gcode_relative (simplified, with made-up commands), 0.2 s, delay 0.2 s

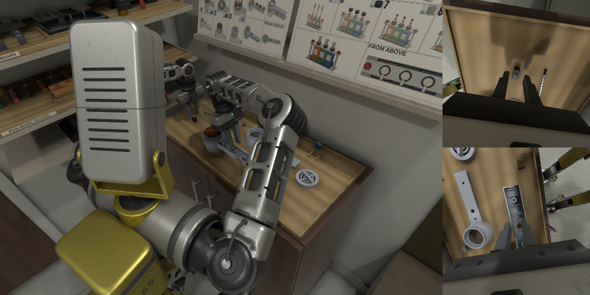R 426 27 119, -6 -25 -97, -97 23 0, 22. L 557 326 61, 0 0 -100, 94 -34 0, 30. Base. Camera -109 -347 683, 58 47 -67, 56 -82 -9

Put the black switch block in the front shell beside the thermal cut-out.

T1 G91 G1 X12.7 Y-51.9 Z2.0 A3.4 B-1.0 C0.0 S21.8
T2 G91 G1 X0.1 Y-0.1 Z-3.7 A0.0 B0.0 C-0.2 S8.8
